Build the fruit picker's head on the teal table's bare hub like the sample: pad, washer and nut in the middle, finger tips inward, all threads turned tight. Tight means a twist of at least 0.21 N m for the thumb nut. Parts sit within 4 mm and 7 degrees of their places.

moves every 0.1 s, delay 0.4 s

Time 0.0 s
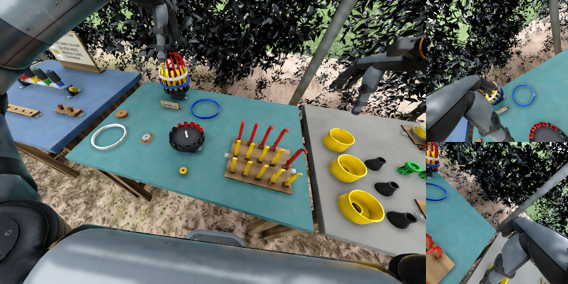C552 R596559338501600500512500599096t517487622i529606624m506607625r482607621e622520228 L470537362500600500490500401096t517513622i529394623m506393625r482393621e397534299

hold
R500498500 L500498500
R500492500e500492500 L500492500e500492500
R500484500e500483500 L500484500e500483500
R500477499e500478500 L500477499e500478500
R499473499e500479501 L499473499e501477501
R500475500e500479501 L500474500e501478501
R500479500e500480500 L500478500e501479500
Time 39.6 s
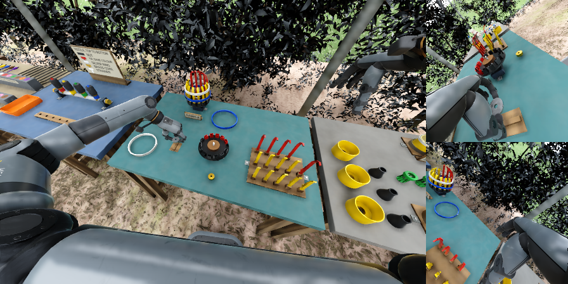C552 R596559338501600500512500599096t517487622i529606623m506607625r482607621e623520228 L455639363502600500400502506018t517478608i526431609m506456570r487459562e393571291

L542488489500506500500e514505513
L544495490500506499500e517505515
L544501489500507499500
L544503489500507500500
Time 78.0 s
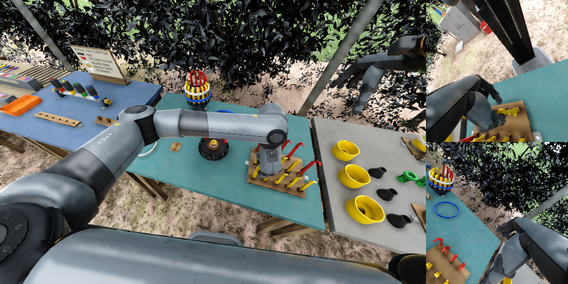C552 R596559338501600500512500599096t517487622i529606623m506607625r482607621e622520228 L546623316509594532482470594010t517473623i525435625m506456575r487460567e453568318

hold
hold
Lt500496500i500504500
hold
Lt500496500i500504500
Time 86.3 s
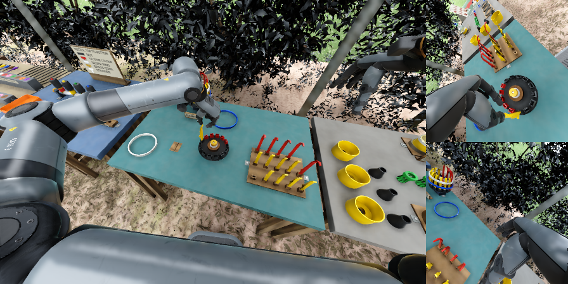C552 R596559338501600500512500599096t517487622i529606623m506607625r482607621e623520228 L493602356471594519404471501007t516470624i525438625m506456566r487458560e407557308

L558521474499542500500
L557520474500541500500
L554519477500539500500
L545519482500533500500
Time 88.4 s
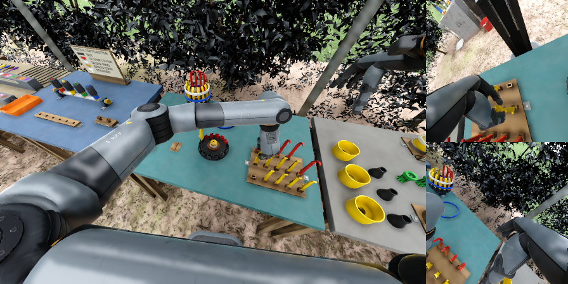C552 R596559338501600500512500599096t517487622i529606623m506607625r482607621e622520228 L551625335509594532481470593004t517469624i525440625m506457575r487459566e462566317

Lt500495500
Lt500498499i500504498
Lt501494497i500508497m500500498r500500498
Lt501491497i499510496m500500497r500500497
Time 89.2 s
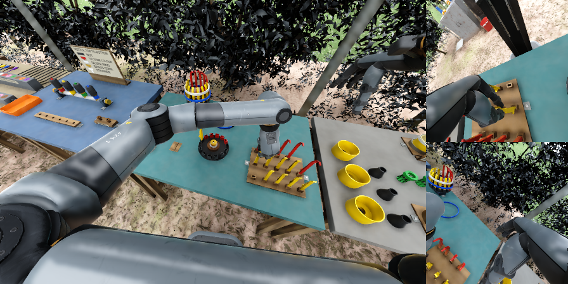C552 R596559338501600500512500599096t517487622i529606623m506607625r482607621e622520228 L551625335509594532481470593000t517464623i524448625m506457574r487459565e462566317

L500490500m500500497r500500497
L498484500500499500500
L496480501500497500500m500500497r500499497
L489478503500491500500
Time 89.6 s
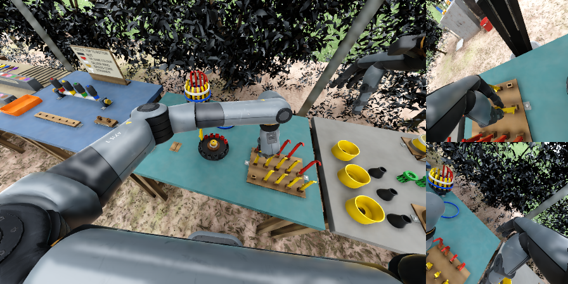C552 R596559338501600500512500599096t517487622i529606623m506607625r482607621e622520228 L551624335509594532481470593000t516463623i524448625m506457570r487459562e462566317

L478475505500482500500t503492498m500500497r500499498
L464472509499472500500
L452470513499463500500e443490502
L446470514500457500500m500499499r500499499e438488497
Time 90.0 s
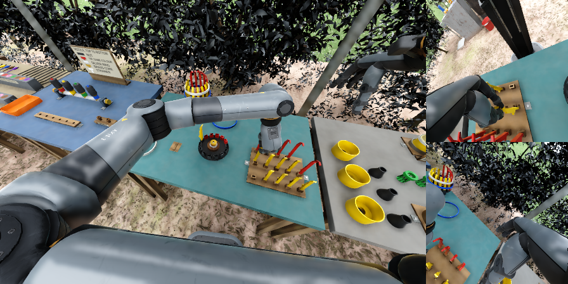C552 R596559338501600500512500599096t517487622i529606623m506607625r482607621e622520228 L550617336509594533478470593000t516463623i524448625m506456567r487459559e461564318

L444470514500455500500e440486492
L444470515499454501500
L444471516499454501500
L445478516499455501500
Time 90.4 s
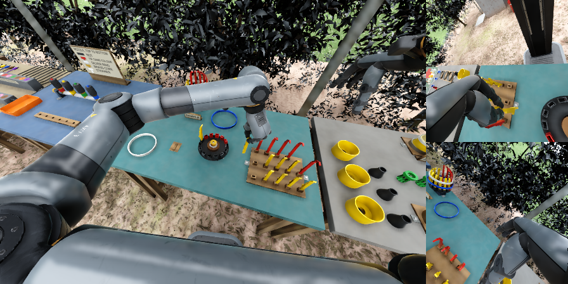C552 R596559338500600500512500599096t517487622i529606623m506607625r482607621e622520228 L536606339496594534445470578000t516463623i524448625m506456565r487458557e443561320

L444487516499455500500
L450500514499460500500
L459510512500467501500
L472519508500477501500
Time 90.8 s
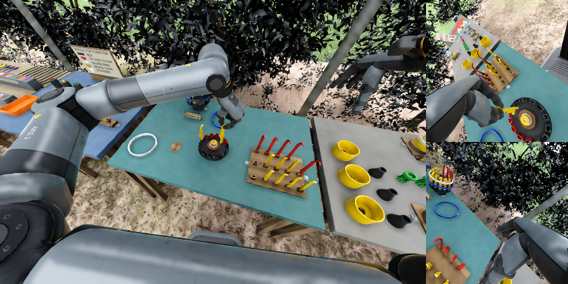C552 R596559338501600500512500599096t517487622i529606623m506607625r482607621e623520228 L511594345476594524408470527000t516463623i524448625m506456564r486457556e419555315

L486525504500488501500
L495524502500495500500
L499516500
L500508500500500500500e500499500
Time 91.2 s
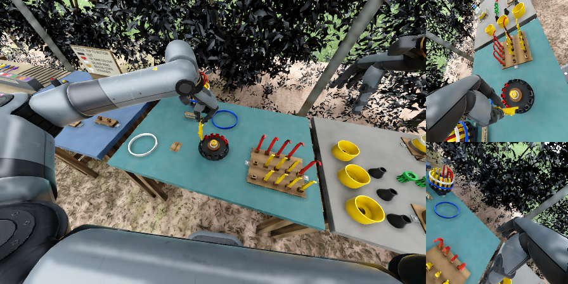C552 R596559338501600500512500599096t517487622i529606623m506607625r482607621e623520228 L488593351467594505410470467000t516463623i524448625m506456564r486457556e403552306

hold
hold
hold
hold
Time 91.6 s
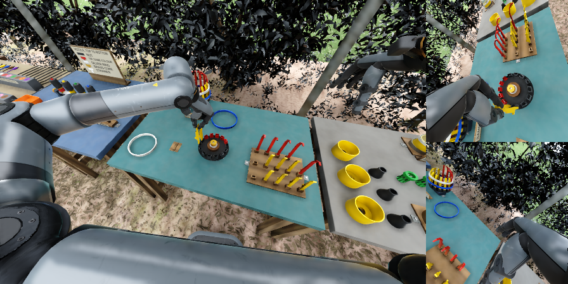C552 R596559338501600500512500599096t517487622i529606623m506607625r482607621e622520228 L485601352467594502413470461000t516463623i524448625m506456564r486457556e400555303

hold
L500500500501499500500
L501501500501497501500
L503502500501496501500
L503502500502496501500
L502502500502497500500
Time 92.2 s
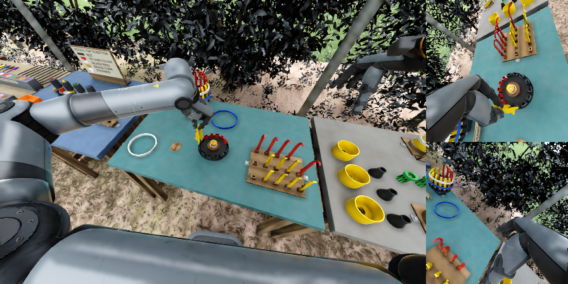C552 R596559338501600500512500599096t517487622i529606623m506607625r482607621e622520228 L485602352466594502413470461000t516463623i524448625m506456564r486457556e400555303

L501502500501498500500
L500503501
L500503501
L500503501
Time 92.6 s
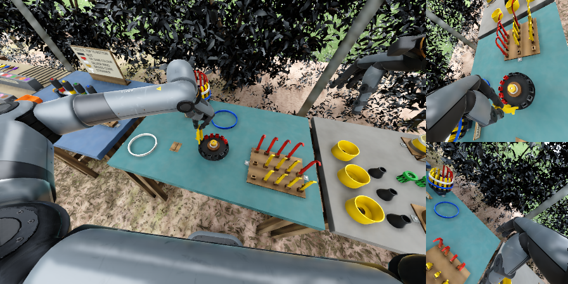C552 R596559338501600500512500599096t517487622i529606623m506607625r482607621e622520228 L486603352465594502416470456000t516463623i524448625m506456564r486457556e401555304

L500503501
L500504501
L500505500
L500505499
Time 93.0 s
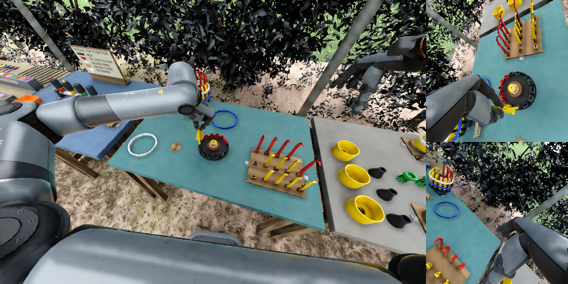C552 R596559338501600500512500599096t517487622i529606623m506607625r482607621e623520228 L486604352465594502416470454000t516463623i524448625m506456564r486457556e401556304

L500505499t503491497i499508497
L500505499
L500505500
L500505500
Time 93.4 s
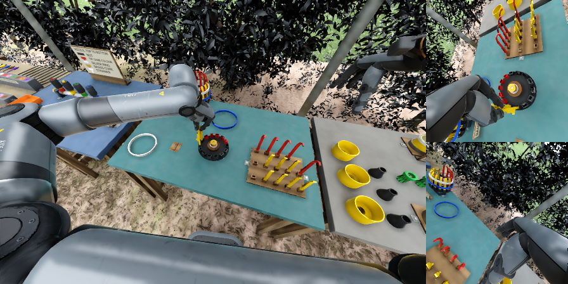C552 R596559338501600500512500599096t517487622i529606623m506607625r482607621e622520228 L486606353465594503416470454000t516463623i524448625m506456564r486457556e401557304

L500505500
L500504500
hold
hold
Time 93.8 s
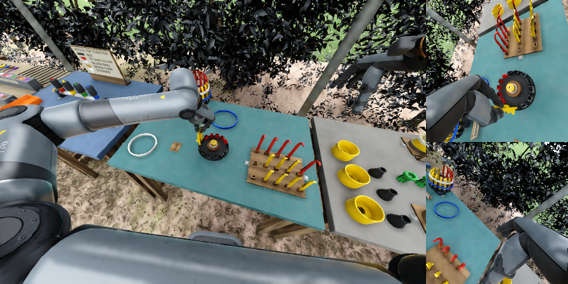C552 R596559338501600500512500599096t517487622i529606623m506607625r482607621e622520228 L486608352465594502416470454000t517462623i524447625m506456564r486457556e401558304

L499500500
hold
L500500500
hold
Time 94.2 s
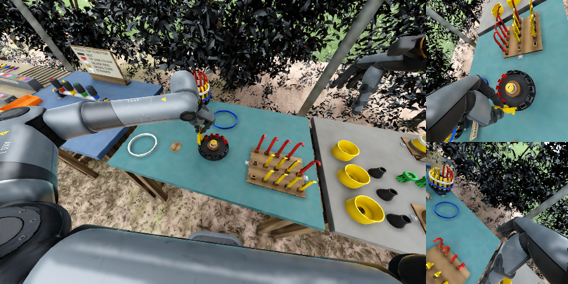C552 R596559338501600500512500599096t517487622i529606623m506607625r482607621e622520228 L486610352465594503416470454000t517463623i524448625m506456564r486457556e401558304

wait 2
Lt502496499i500504499
L500499500t500501500i500501500
L500498500i500499500
Lt500501500i500498500
L500498500t500501500i500497500
L502496499500501500500t500503500i500497500
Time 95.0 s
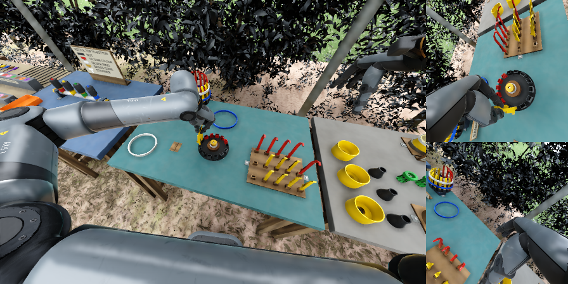C552 R596559338501600500512500599096t517487622i529606623m506607625r482607621e622520228 L486609352465594503416470454000t517463623i524447625m506456564r486457556e401558303

L511483496500504500500t500509500i501490500m500501504r500501504
L523471492500509500500t500508500i501490500m500500506r500501505
L535477484500519500500t501505500m500500506r500501505
L543491476499529500500m500500506r500501505
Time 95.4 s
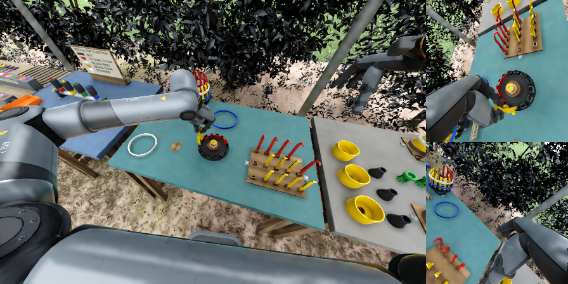C552 R596559338501600500512500599096t517487622i529606623m506607625r482607621e622520228 L487609352465594502416470454000t516465623i524445625m506456564r486457556e401558304

L549505468499538500500m500500505r500501505
L552513465499543500500m500500504r500501504
L554517463499545499500
L555517463499545499500r500500501
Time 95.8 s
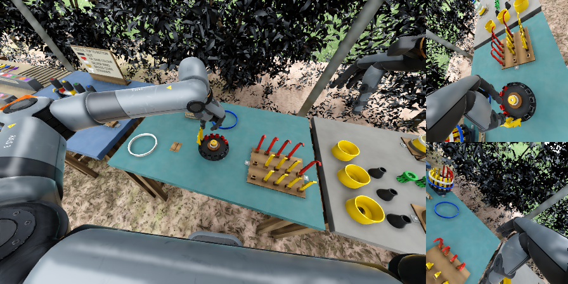C552 R596559338501600500512500599096t517487622i529606623m506607625r482607621e623520228 L495600349466594508410470467010t516473623i525436625m506456569r487458561e406556308

L554517463499545500500
L553516464500545500500
L552516465500545500500
L550516468500542500500
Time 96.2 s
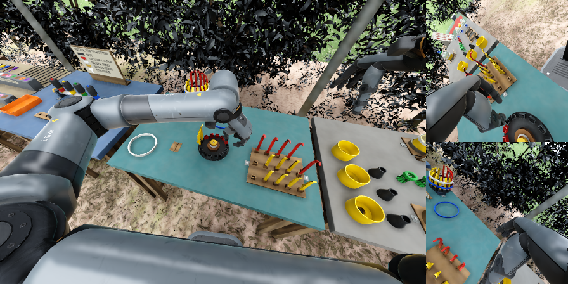C552 R596559338501600500512500599096t517487622i529606623m506607625r482607621e623520228 L521606333478594526411470533011t517473623i525435625m506456574r487460566e422560315

L542516474500535499500
L531516482499526499500
L519519493500516499500
L509521501500507500500e513504496
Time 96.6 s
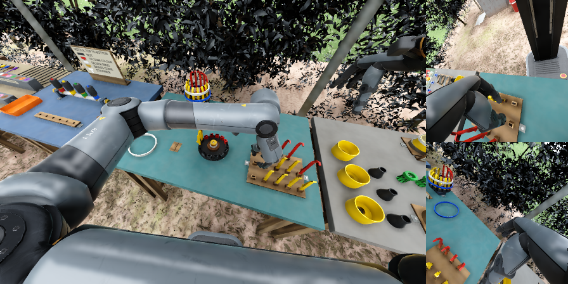C552 R596559338501600500512500599096t517487622i529606623m506607625r482607621e622520228 L545613318498594534451469582011t517473623i525435625m506456575r487460566e446563319

L503517505500502500500
L501510504
L500505502
hold
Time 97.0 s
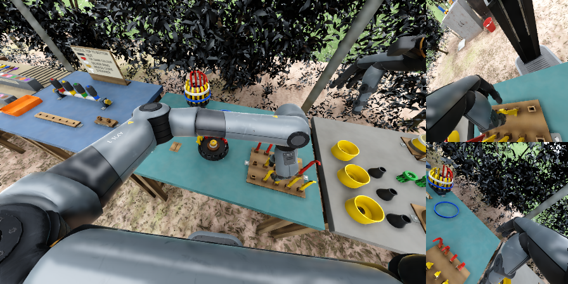C552 R596559338501600500512500599096t517487622i529606623m506607625r482607621e622520228 L556620312509594532479470593011t517473623i525435625m506456575r487460566e463566317

hold
hold
hold
Lt500496500i500506499
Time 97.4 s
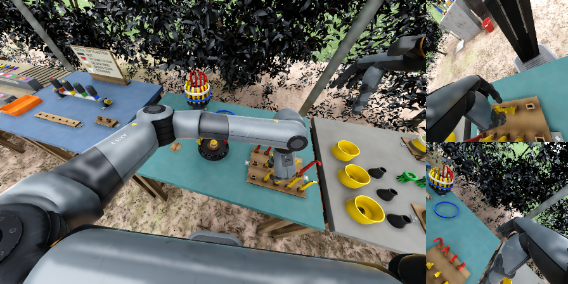C552 R596559338501600500512500599096t517487622i529606623m506607625r482607621e622520228 L558625314509594532481470594011t517473623i525435625m506456575r487460566e465567316

hold
Lt500496500i500506500
Lt500496500i500504500
Li500504500
Lt500496500i500505500
Lt500496500i500505500
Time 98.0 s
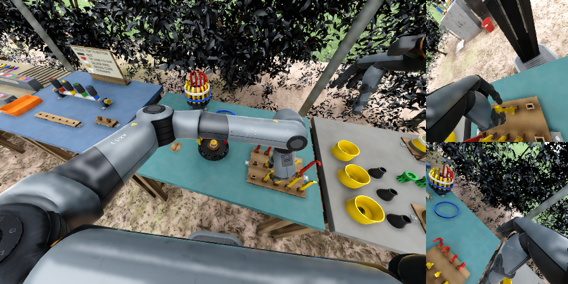C552 R596559338501600500512500599096t517487622i529606623m506607625r482607621e622520228 L558625314509594532481470594006t517470623i525439625m506456575r487460566e465567316

Lt499496500i499505500
Lt500496500i500505500
Lt500498499i500503499
Lt501495498i499506497m500500498r500500499
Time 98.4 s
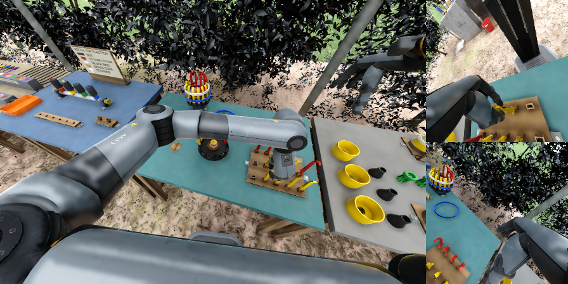C552 R596559338501600500512500599096t517487622i529606623m506607625r482607621e622520228 L558625314509594532481470594000t517466623i524444625m506456575r487460566e465567316

Lt501491497i499509496m500500497r500500497
L500499500i499508496
L500498499m500500497r500500497
L500494499t502492498i499508497m500500497r500500497
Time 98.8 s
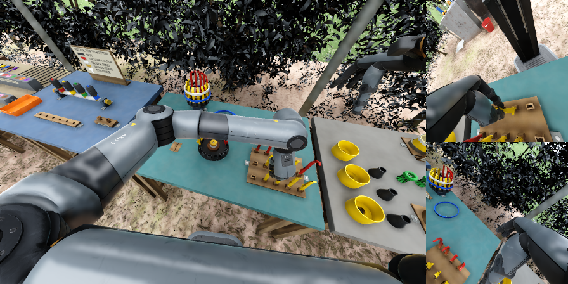C552 R596559338501600500512500599096t517487622i529606623m506607625r482607621e622520228 L558625314509594532481470594000t517464624i524447626m506456575r487460566e465567316

L500488500m500500497
L498483501500499500500m500500497r500500497
L494479503500495500500
L485476507500486500500m500500497r500499497
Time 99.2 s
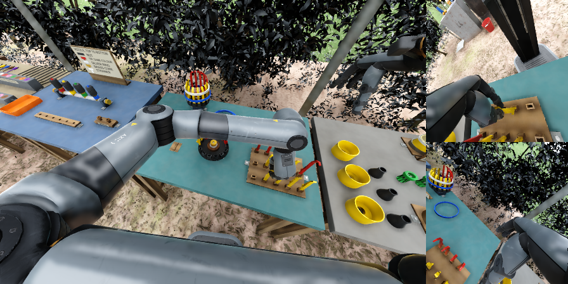C552 R596559338501600500512500599096t517487622i529606623m506607625r482607621e622520228 L558625313509594532481470594000t516463623i524448624m506456571r487459563e465567316

L472474513500474500500
L459472519500462500500m500500497r500499498
L449472524500453500500
L444471527500448500500e438484498
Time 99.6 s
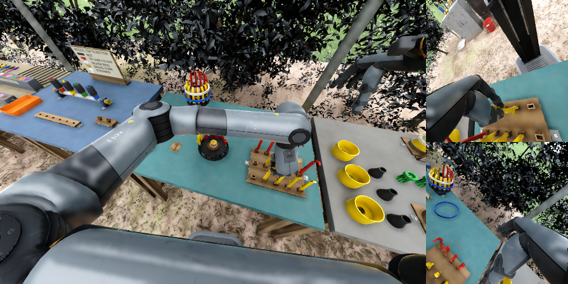C552 R596559338501600500512500599096t517487622i529606623m506607625r482607621e622520228 L556618314508594532478470593000t516463623i524448625m506456568r487459560e463564317

L443471527499447501500m500499499r500499499
L443471527499446501500
L443472528499446501500
L443477529500446501500
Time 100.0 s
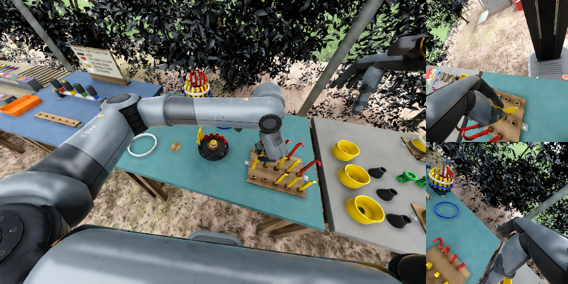C552 R596559338501600500512500599096t517487622i529606623m506607625r482607621e622520228 L540606321491594533434470569000t516463623i524448625m506456564r487458557e443561320

L442485529500446501500
L446497526500450501500
L454510522499458501500
L467520516499470501500
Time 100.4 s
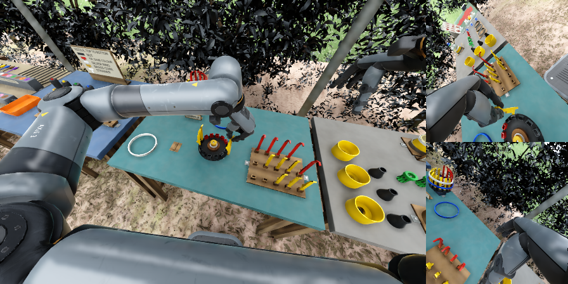C552 R596559338501600500512500599096t517487622i529606623m506607625r482607621e622520228 L515594333471594516405470502000t516463623i524448625m506455564r486457557e418554315

L482528509500482501500t503492497i499509496
L493526504500492500500
L498518501500498500500
L500509500
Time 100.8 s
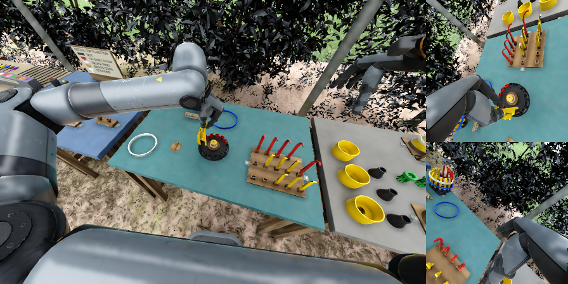C552 R596559338501600500512500599096t517487622i529606623m506607625r482607621e623520228 L492591343467594493427470439000t516463623i524448625m506455563r486457557e404551306

hold
hold
hold
hold
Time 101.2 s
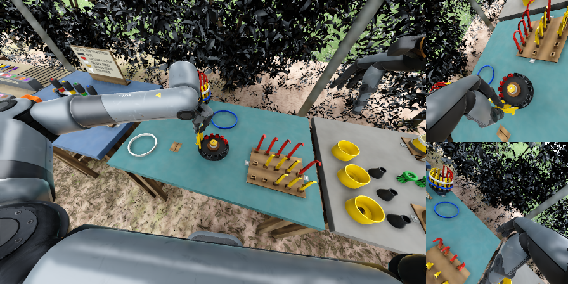C552 R596559338501600500512500599096t517487622i529606623m506607625r482607621e622520228 L486601345469594487439469427000t517463623i524448624m506455563r486457557e401554304

hold
L500500500501500500500
L501501500501499501500
L502502500501498501500
L503502500501497501500e503497503
L502502500e502498502
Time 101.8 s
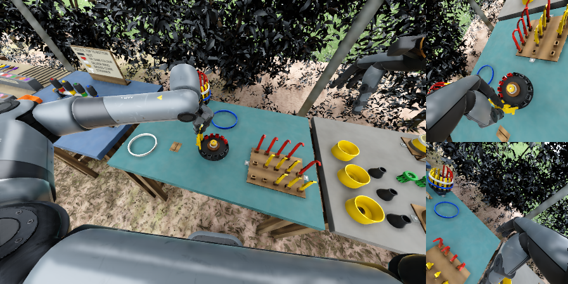C552 R596559338501600500512500599096t517487622i529606623m506607625r482607621e622520228 L487602345469594487439470427000t517463623i524448624m506455563r486457557e401555304

L500502501501499500500
L499504501
L499504501
L500503501
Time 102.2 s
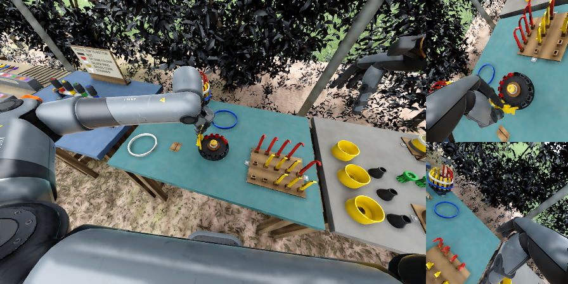C552 R596559338501600500512500599096t517487622i529606623m506607625r482607621e622520228 L487603345468594488441470425000t517463623i524448624m506455563r486457557e402554305

L500503501
L500504501
L500505500
L500505499
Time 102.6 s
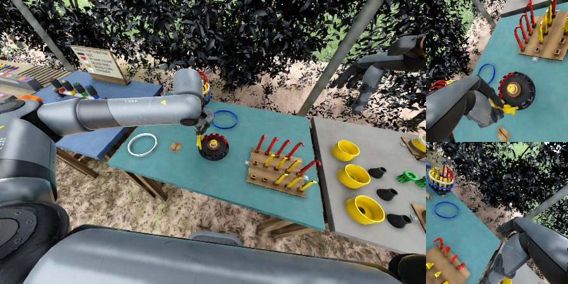C552 R596559338501600500512500599096t517487622i529606623m506607625r482607621e623520228 L487604346468594488442471424000t517463623i524448624m506455563r486457557e402555305

L500505499
L500505499
L500505500
L500505500
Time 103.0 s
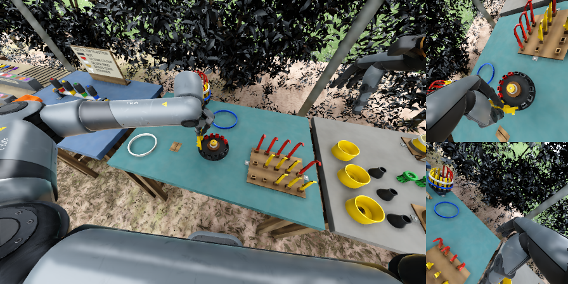C552 R596559338501600500512500599096t517487622i529606623m506607625r482607621e622520228 L487606346468594488442470424000t517463623i524448624m506455563r486457557e402556305

L500505500
L500504500
hold
hold
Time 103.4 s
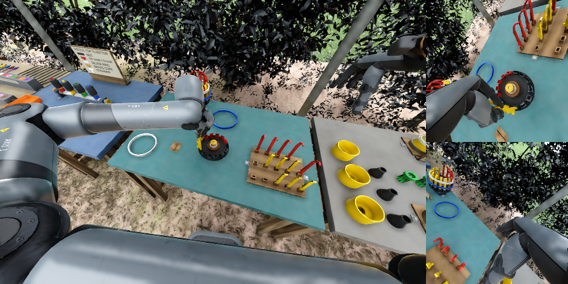C552 R596559338501600500512500599096t517487622i529606623m506607625r482607621e622520228 L487608346468594488442470424000t517463623i524448624m506455563r486457557e402557304

L500500500
hold
hold
hold
hold
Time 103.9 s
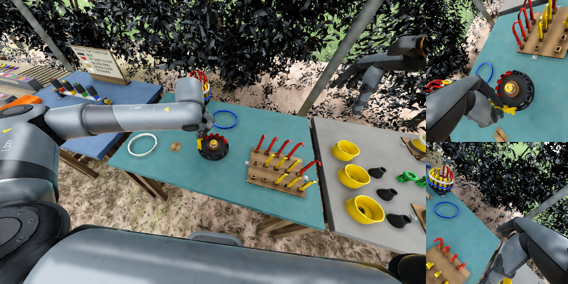C552 R596559338501600500512500599096t517487622i529606623m506607625r482607621e622520228 L487610346468594488442471424000t517463623i524448624m506455563r486457557e402558305

hold
Lt504491498i499508497
Rm500491501r500497501
Rm500466493r502477499
Ri500499500m500445472r505443481
Rm500450457r505440456
Rm500472462r503460451
hold
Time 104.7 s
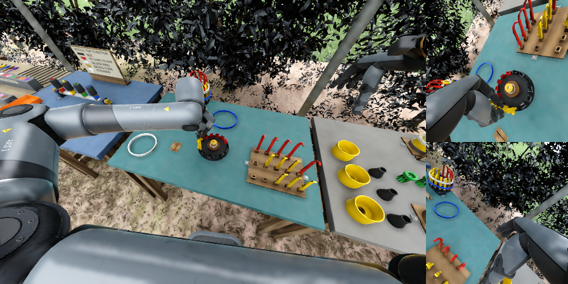C552 R596559338501600500512500599096t517487622i529606623m506602625r482605622e622520228 L487609346468594488442470424000t517463623i524448625m506455563r486457557e402557305

Rr500498487
Rm500499495r500500494
Rt500504501i499491501r500501496 Lt502494498i500506498
R500499500t500509502i499486502m500500497 L499500500t501499500i500501500
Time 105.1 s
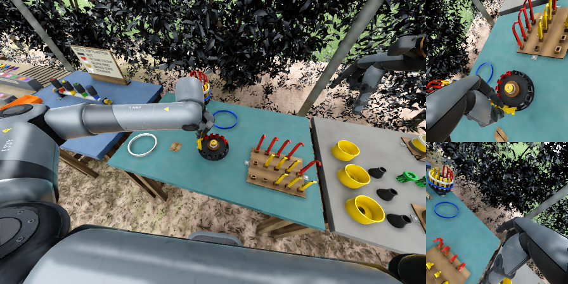C552 R596559338501600500512500599071t517487622i529605624m506545582r487540577e622520228 L487609346468594488442470424000t517463623i524448625m506455563r486457557e402557305

Rt500511501i499485501 Lt500501500i500499500
Rt500512500i499487500 L500499500t500502500i500499500
Rt500512500i499489500 Lt500502500i500498500
Rt500512500i499488500 L501498500t500502500i500497500
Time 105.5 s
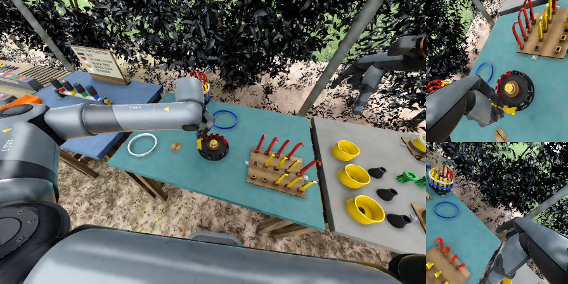C552 R596559338501600500512500599066t517489623i528600624m506544576r487540568e622520228 L487609346468594488442470424000t517463623i524447625m506455563r486457557e402557305

Rt500514500i499488500 L501494501t500506500i501492500m500501503r500501502
Rt500512500i499488500 L501483503500500499500t500507500i501490500m500501507r500502506
Rt500510500i499488500 L497475506501500498500m500502507r500503507
Rt500508500i500495500 L484477509502500496500m500500507r500501506
